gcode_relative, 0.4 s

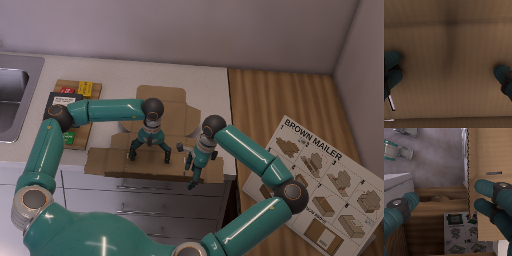R 446 -109 1004, -5 20 -98, 95 32 1, 60, tips 0 -40 146, 12 36 147, -12 37 147. L 530 67 928, 1 1 -100, 23 -97 -1, 101, tips 0 60 146, 12 -58 147, -12 -59 146. Base. Camera -598 -361 2246, 70 18 -69, 33 -94 9

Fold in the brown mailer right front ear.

T1 G91 G1 X46.0 Y-16.0 Z0.0 A5.5 B2.6 C0.2 S55.8
T1 M100 (thumb) 0.0 4.0 -0.1
T1 M100 (index) 0.0 0.9 0.0
T1 M100 (middle) 0.0 0.2 0.0
T2 G91 G1 X0.0 Y0.0 Z0.0 A0.0 B0.0 C0.0 S85.9
